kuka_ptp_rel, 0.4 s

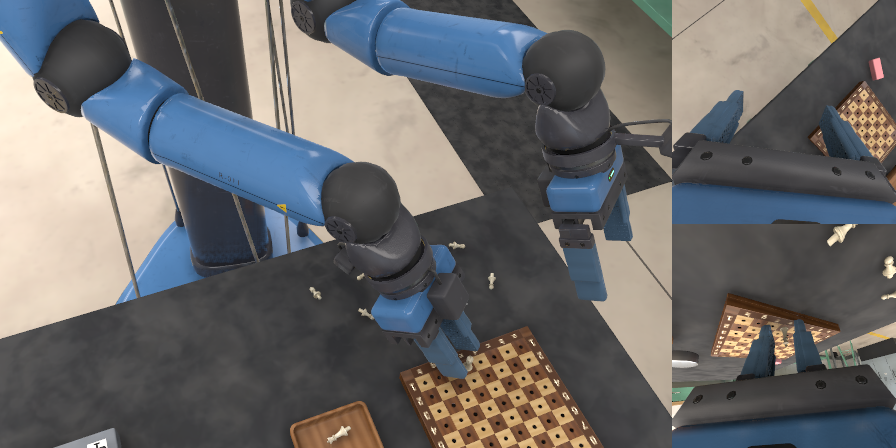R joints -52 22 70 0 -57 0, 456 270 33, 35 45 -82, -79 61 0, 26. L joints 36 -12 122 0 -79 -165, 397 444 90, 42 30 -85, 74 -65 13, 94. Torso joints 704. Camera 760 85 696, -60 10 -79, 16 99 0

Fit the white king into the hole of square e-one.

R: PTP_REL {A1 -0.04, A2 -0.81, A3 3.51, A4 -0.03, A5 -2.68, A6 0.05}
L: PTP_REL {A1 -0.01, A2 -0.05, A3 0.05, A4 0.00, A5 0.01, A6 0.00}
